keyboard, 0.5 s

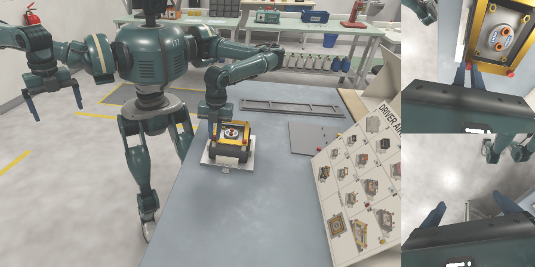R -424 369 671, 0 100 0, 79 0 62, 110. L 51 492 723, 0 100 -1, 98 0 -22, 14. Base. Camera 604, 0 56 83, 100 -1 0

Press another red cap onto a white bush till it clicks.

L> f9 x14
